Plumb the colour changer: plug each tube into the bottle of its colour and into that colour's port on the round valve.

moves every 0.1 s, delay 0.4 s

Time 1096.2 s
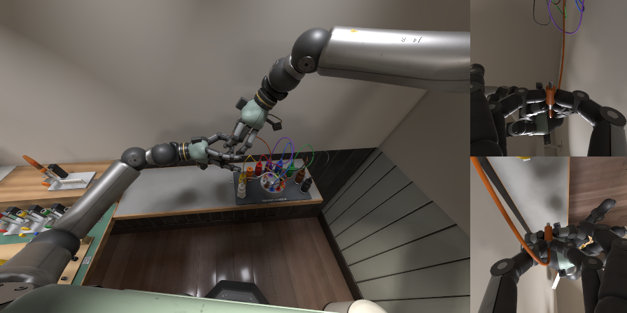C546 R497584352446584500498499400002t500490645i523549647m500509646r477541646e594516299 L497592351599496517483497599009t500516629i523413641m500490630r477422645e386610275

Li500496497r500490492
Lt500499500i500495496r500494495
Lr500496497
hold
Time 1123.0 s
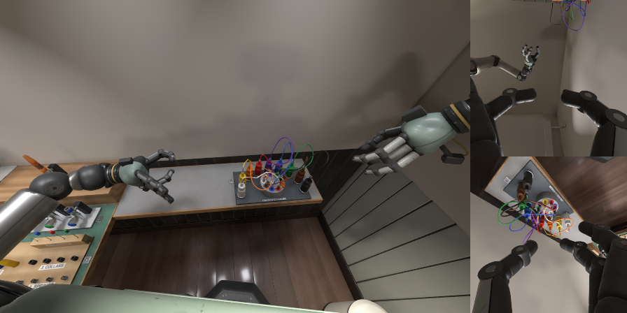C546 R586574326454585527449500414030t500476645i523547647m500523647r477544646e642535239 L452592329599495516484497599030t500525629i523399631m500477630r477400632e363592239

hold
hold
hold
hold
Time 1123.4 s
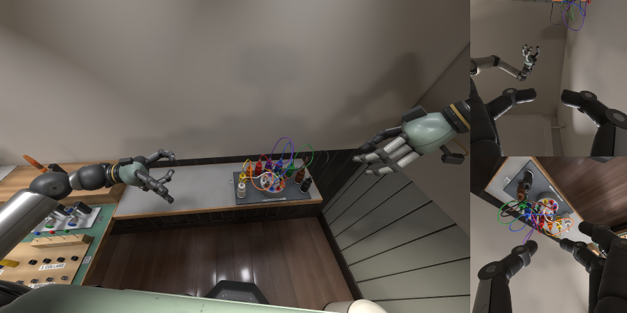C546 R586574326454585527449500414030t500476645i523547647m500523647r477544646e642535239 L452592329599495516484497599030t500525629i523399631m500477630r477400632e363592239

done
